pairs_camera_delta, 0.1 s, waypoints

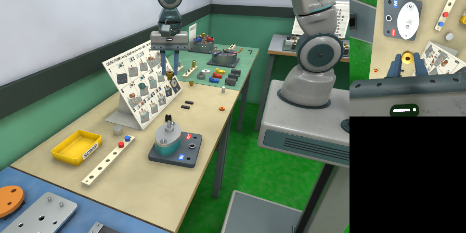R -16 -148 773, 0 85 52, -100 0 0, 26. Base. Camera 550, 0 -85 -52

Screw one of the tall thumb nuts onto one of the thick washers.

position x=-2 y=+0 z=+0 rotation rx=-0.1 ry=+0.1 rz=-0.1 grip=-10 | base forward=-12 left=+0 turn_left=+0.1
